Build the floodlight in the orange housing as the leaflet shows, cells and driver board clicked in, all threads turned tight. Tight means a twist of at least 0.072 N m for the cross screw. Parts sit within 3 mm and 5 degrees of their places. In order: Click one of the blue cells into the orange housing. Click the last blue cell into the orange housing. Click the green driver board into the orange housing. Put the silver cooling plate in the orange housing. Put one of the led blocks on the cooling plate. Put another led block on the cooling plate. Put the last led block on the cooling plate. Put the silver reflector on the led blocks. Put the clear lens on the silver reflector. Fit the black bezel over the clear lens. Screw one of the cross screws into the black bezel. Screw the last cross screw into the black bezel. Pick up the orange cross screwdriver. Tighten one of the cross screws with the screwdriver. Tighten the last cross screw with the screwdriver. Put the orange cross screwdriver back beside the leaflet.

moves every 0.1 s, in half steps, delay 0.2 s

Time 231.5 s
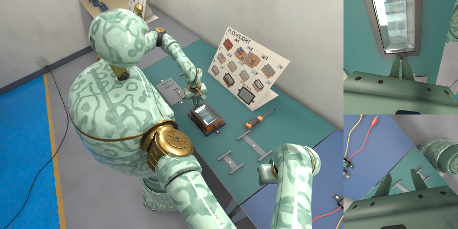C554 R557671289500600500400500501052e518603229 L499702406500600499401500489008e460625463

L500500504502616499500
L499500503502618499500
L499500503502618499500
L501500502500620500500
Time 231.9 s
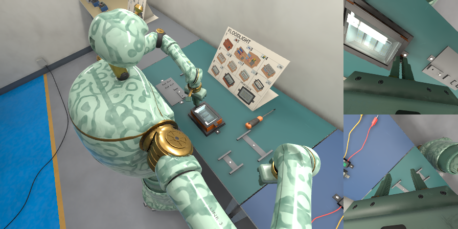C554 R557671289500600500400500501052e518603229 L499702406500600500422500562008e459626463

L501500502501618502500
L501500502502618499500
L501500502502616499500
L501500502500618500500
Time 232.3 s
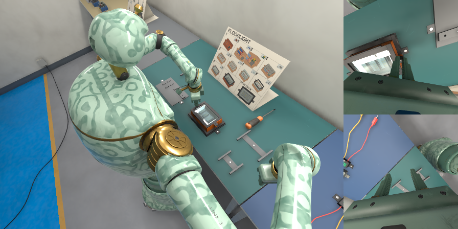C554 R557671289500600500400500501052e518603229 L499702406500600500512500599008e458628463

L500500500500618500500
L500500500500610500500
L500500500500568500500
L500500500500524500500
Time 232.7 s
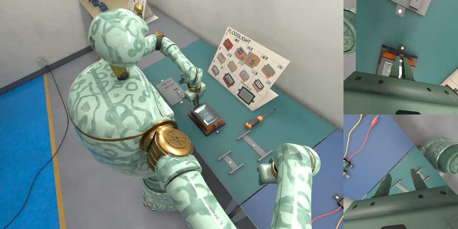C554 R557671289500600500400500501052e518603229 L499702406500600500585500553008e458630463

hold
hold
L500500500500450500506
L500500500500400500500
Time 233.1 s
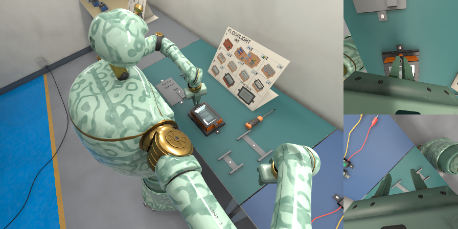C554 R557671289500600500400500501052e518603229 L499702406500600500597500525008e457631463

L500498500500384500500
L500498500500382500500
L497500499500380500500
L497500499499380498500e500498500
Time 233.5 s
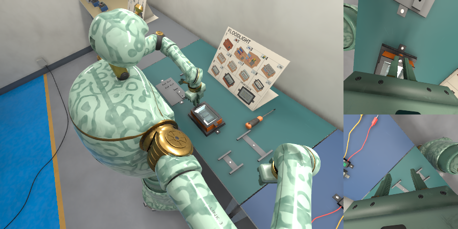C554 R557671289500600500400500501052e518603229 L499702406500600500566500575014e458629463

L500498500501384497500
L500498500500382500500
L500498500500384500500
L500500500500382500500
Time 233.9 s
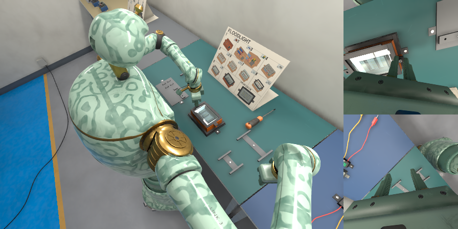C554 R557671289500600500400500501052e518603229 L499702406500600500482500598014e458628463

L500500500500380500500
L500498500500382500500
L497500499499384498500
L497500499499384498500
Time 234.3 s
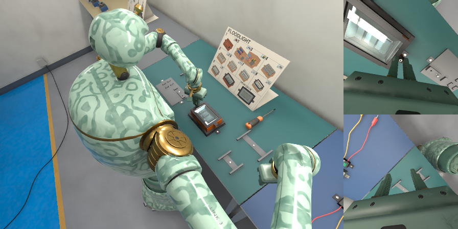C554 R557671289500600500400500501052e518603229 L499702406500600500412500547014e460626463

L500498500500384500500
L500498500498382501500
L500500500498382501500
L500500500500382500500
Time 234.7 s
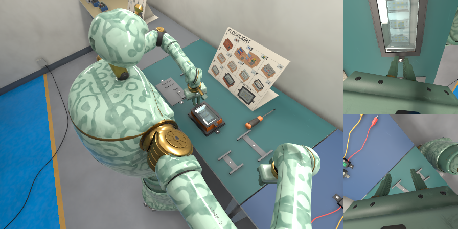C554 R557671289500600500400500501052e518603229 L499702406500600500408500461014e461623463

L500498500499382498500e500498500
L500498500499382498500
L498500501500384500500
L498500501500382500500
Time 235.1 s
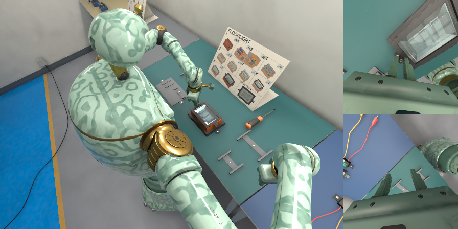C554 R557671289500600500400500501052e518603229 L499702406500600500474500404014e461622463

L499500498499382498500
L499498498499382498500
L500498500497384499500
L500500500497390499500
